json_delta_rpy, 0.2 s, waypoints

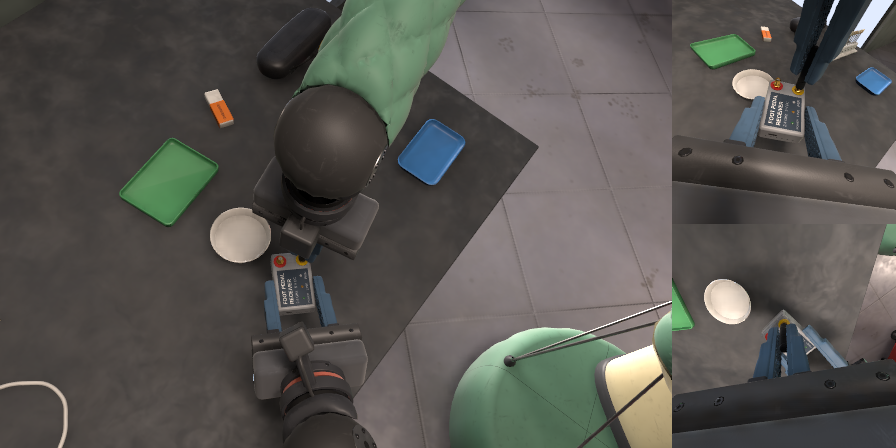R 682 -276 128, 0 0 -100, -80 60 0, 8. L 699 -239 89, -6 -91 -41, -100 7 0, 44. Camera 785 -43 700, -22 -40 -89, -96 22 14

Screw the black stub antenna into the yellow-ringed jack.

{"right": {"position": {"x": -0.1, "y": 0.6, "z": 0.6}, "rotation": {"roll": 0.2, "pitch": -0.2, "yaw": -27.0}, "grip": 0.00}, "left": {"position": {"x": -0.9, "y": -0.1, "z": 0.4}, "rotation": {"roll": -0.2, "pitch": 0.2, "yaw": -0.1}, "grip": 0.31}}
